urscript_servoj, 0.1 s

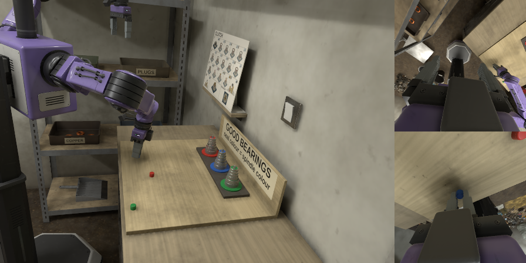R joints 47 101 103 138 -77 -76 117, 279 -328 903, -9 13 -99, -84 -54 0, 16. L joints 150 6 48 69 12 -115 78, 492 50 1316, 0 0 -100, 0 -100 0, 94. Torso joints 820. Base. Camera -412 -1122 1481, 74 54 -40, 62 -78 11
servoj([0.8267, 1.7578, 1.7936, 2.4134, -1.3403, -1.3219, 2.0387]) # right
rq_move(210) # right
servoj([2.6237, 0.1119, 0.8341, 1.2079, 0.2145, -2.0006, 1.3692]) # left
rq_move(0) # left
set_torso([0.820])
set_base([0.000, 0.000, 0.0000])

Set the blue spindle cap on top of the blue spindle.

servoj([0.8906, 1.8180, 1.8535, 2.3332, -1.1614, -1.3898, 2.0315]) # right
rq_move(234) # right
servoj([2.6227, 0.1104, 0.8342, 1.2060, 0.2149, -2.0013, 1.3695]) # left
set_base([0.000, 0.000, -0.0001])
